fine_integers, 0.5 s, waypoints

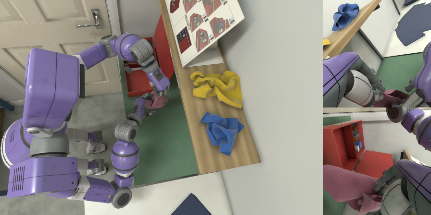R 464 93 221, 80 21 -56, -12 97 20, 43, tips 15 18 124, 21 76 125, 4 75 125, -12 77 122. L 490 117 302, 6 -7 -100, -65 75 -9, 0, tips 15 -42 124, 23 -52 125, 6 -51 126, -13 -47 122. Base. Camera 364 -247 1113, 15 34 -93, 98 -15 11
46368,9306,22052,-184,21834,2878,4307,1518,1769,12429,2081,7604,12530,440,7548,12533,-1236,7719,12156,48973,11736,30196,-10867,29113,-1293,0,1471,-4214,12381,2294,-5247,12486,577,-5135,12614,-1276,-4687,12205,0,0,0

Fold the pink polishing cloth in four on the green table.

47231,9357,21531,-181,21820,2886,4336,1532,1748,12430,2077,7611,12528,439,7566,12538,-1239,7701,12153,48960,11719,30214,-10871,29110,-1296,0,2104,-7877,10142,1917,-3173,11388,492,-3770,11853,-1272,-4671,12197,2,-3,-1
